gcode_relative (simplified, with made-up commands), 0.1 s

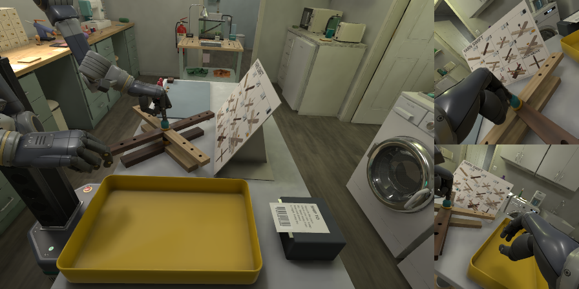R 386 -354 953, 39 34 -86, 88 13 45, 12, tips 15 33 124, 24 60 126, 6 60 125, -10 40 66, -21 39 60. L 474 -86 923, 35 -3 -94, -92 -19 -34, 0, tips 21 -44 80, 17 -49 125, 6 -44 75, -10 -40 66, -22 -39 59. Base. Camera 615 -716 1276, 6 81 -58, 100 -2 6

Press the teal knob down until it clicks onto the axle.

T1 G91 G1 X0.0 Y0.0 Z0.0 A0.0 B0.0 C0.0 S12.4
T2 G91 G1 X0.2 Y0.0 Z5.7
